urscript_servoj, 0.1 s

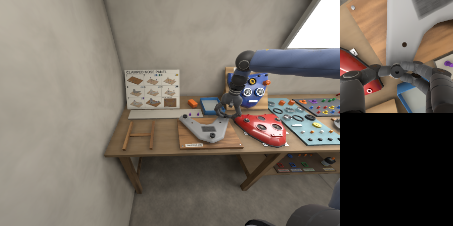R joints 120 64 -123 111 -80 10 84, 670 -481 69, 0 0 -100, 63 78 0, 19, tips 0 -22 158, 15 19 160, -15 19 160. Torso joints 621. Base. Camera 140 -22 598, 76 -13 -64, -17 -99 0
servoj([2.0944, 1.1087, -2.1510, 1.9384, -1.3916, 0.1670, 1.4609])
rq_move(224)
set_thumb([0.000, -0.022, 0.158])
set_index([0.015, 0.019, 0.160])
set_middle([-0.015, 0.019, 0.160])
set_torso([0.621])
set_base([0.000, 0.000, 0.0000])

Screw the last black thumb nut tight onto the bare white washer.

servoj([2.0874, 1.1110, -2.1391, 1.9399, -1.3987, 0.1653, 1.8658])
rq_move(249)
set_thumb([0.000, -0.016, 0.155])
set_index([0.015, 0.013, 0.157])
set_middle([-0.015, 0.013, 0.157])
set_base([0.000, 0.000, -0.0001])
